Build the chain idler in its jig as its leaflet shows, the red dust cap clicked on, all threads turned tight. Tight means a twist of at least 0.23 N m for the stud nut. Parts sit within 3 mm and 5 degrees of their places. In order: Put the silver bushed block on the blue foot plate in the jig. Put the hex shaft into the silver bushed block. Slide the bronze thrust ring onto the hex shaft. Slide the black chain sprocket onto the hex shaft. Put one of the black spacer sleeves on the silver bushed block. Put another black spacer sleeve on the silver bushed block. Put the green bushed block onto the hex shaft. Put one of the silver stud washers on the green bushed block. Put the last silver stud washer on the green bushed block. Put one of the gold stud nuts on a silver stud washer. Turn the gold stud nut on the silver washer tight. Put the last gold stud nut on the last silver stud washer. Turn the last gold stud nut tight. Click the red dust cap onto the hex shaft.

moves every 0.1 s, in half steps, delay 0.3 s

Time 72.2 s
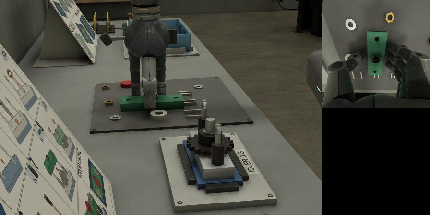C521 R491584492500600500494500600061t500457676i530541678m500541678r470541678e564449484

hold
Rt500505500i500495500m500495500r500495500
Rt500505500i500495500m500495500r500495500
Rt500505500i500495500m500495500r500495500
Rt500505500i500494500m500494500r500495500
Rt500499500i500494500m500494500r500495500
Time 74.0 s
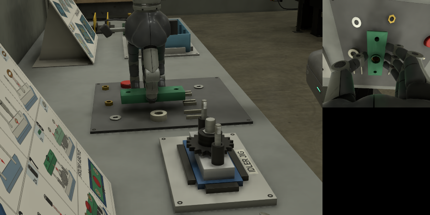C521 R492576490500600500481500598041t500466675i530531678m500531678r470531678e570447484

R524462433500464500500
R524466433501464499500
R524470433500464497500
R524474431499464499500
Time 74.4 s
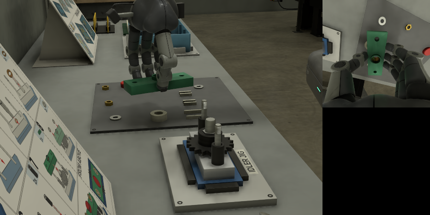C521 R496567476499600500454499589041t500466675i530531678m500531678r470531678e579443482

R525476432499464499500
R527476431500462500500
R525478429500462500500
R527480428499464499500
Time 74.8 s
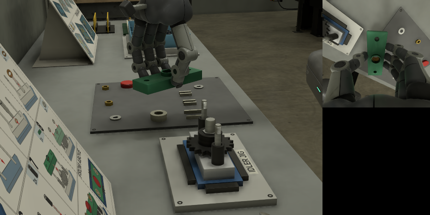C521 R502561461500600501431499572041t500466675i530531678m500531678r470531678e585442480

R525482429499464499500
R525482429500464500500
R527482428500464500500
R527484428499464499500
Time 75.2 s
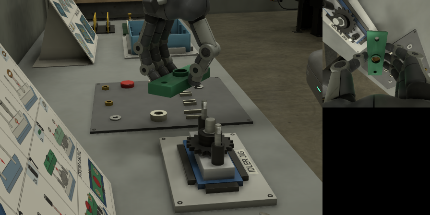C521 R508557446500600500413499549041t500466675i530531678m500531678r470531678e588441478

R527488428499464499500
R524492431500464500500
R524494433499464501500
R522498446499464499500
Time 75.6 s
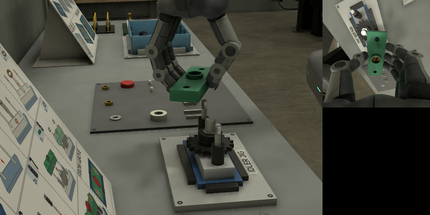C521 R513554430500600500403500523041t500466675i530531678m500531678r470531678e589441476

R516504461499464499500
R508506476499472501500
R502502490499486501500
R501498499
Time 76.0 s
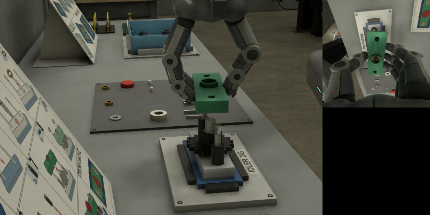C521 R518554417500600500400500495041t500466675i530531678m500531678r470531678e587442474

hold
hold
R500510500500502500500
R500520500
